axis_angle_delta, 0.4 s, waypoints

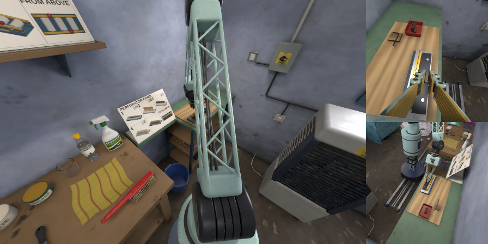R 526 -664 926, 0 -54 -84, -100 -1 0, 11. Base. Camera 36 147 1600, 50 -57 -65, -75 -66 0

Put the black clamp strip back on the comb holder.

position: 0.0 0.0 -0.6; rotation: 0.58 -0.48 -0.65 0.7; gripper: 0.0
base: 0.0 0.1 0.0
